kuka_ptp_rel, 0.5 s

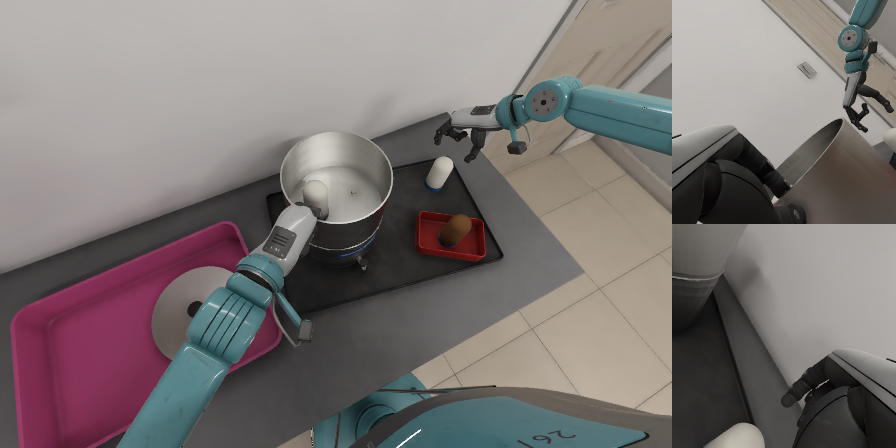R joints 73 47 -91 66 98 -34 -22, 584 -315 151, 0 0 -100, 85 53 0, 43, tips 15 7 125, 15 87 126, 6 43 74. L joints 17 37 -39 120 23 -31 16, 456 63 240, 46 -40 -79, -60 52 -61, 0, tips 16 -40 124, 17 -55 125, 7 -45 63. Torso joints 425. Base. Camera 227 112 707, 41 -16 -90, -32 -95 2

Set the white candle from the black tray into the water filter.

R: PTP_REL {A1 -2.30, A2 -1.50, A3 0.90, A4 -2.63, A5 0.88, A6 1.20, A7 -2.34}
R: GRIP(43.9)
